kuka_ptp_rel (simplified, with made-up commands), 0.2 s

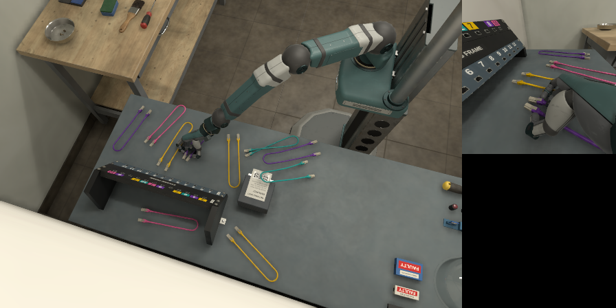R joints -38 75 56 -1 62, 669 529 840, 1 68 -73, 99 -12 -10, 21, tips 16 22 107, 17 72 106, 6 44 70. Torso joints 667. Base. Camera 285 936 2090, 16 -35 -93, -95 -29 -5

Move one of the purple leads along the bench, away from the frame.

PTP_REL {A1 0.01, A2 0.15, A3 -0.17, A4 -0.04, A5 -0.08}
GRIP(15.9)
SET_thumb({thumb_x 0.0, thumb_y 2.3, thumb_z -0.7})
SET_index({index_x 0.0, index_y -1.8, index_z -0.3})
SET_middle({middle_x 0.0, middle_y 0.0, middle_z -1.9})
